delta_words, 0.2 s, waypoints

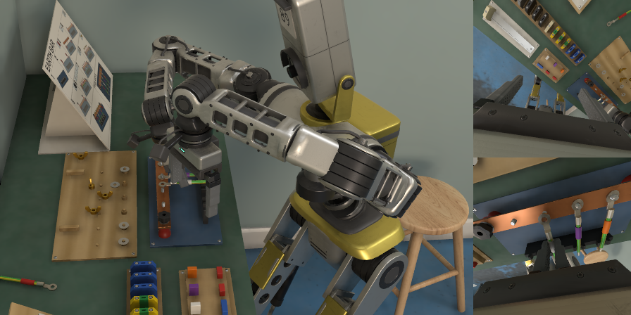R -85 1075 1401, 28 96 4, -11 -1 99, 11. L -45 841 1056, 0 100 0, -59 0 81, 110. Base. Camera 1152, 2 58 81, 100 -4 0

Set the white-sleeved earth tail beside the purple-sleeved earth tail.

R left 1 down 4 tipaway 0 close 3 L right 0 B500500500
